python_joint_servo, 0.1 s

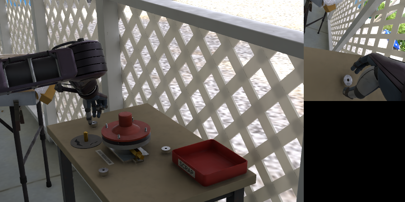R joints 98 32 -119 97 60 -38 57, 560 -51 33, 0 0 -100, 88 47 0, 42, tips 13 12 105, 20 66 105, 5 67 105, -8 34 55, -18 33 50. Torso joints 626. Base. Camera -300 -1114 613, 68 64 -36, 67 -74 -3
arm.servo_j([1.708, 0.556, -2.076, 1.694, 1.046, -0.661, 0.987])
arm.gripper.move(0.042)
arm.move_thumb(0.013, 0.012, 0.105)
arm.move_index(0.020, 0.066, 0.105)
arm.move_middle(0.005, 0.067, 0.105)
arm.move_ring(-0.008, 0.034, 0.055)
arm.move_little(-0.018, 0.033, 0.050)
torso.move(0.626)
base.move(0.000, 0.000, 0.000)

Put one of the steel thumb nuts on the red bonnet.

arm.servo_j([1.671, 0.550, -2.074, 1.677, 1.006, -0.650, 1.005])
arm.gripper.move(0.036)
arm.move_thumb(0.013, 0.016, 0.105)
arm.move_index(0.020, 0.064, 0.105)
arm.move_middle(0.005, 0.064, 0.105)
